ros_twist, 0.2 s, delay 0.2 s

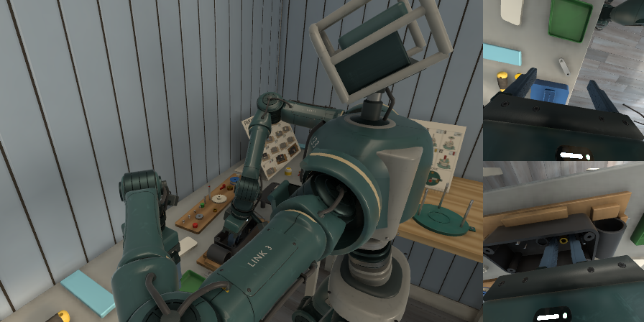R 340 62 885, 22 2 -98, -9 100 0, 23. L 327 366 1029, 0 0 -100, -100 -1 0, 99. Base. Camera -48 632 1494, 48 -76 -43, -84 -54 1

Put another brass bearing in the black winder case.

right_twist: {linear: {x: 0.031, y: -0.016, z: 0.150}, angular: {x: 0.00, y: 0.00, z: 0.00}}
right_gripper: {position: 0.023}
left_twist: {linear: {x: 0.000, y: 0.000, z: 0.000}, angular: {x: 0.00, y: 0.00, z: 0.00}}
left_gripper: {position: 0.099}
cmd_vel: {linear: {x: 0.000, y: 0.000}, angular: {z: 0.00}}
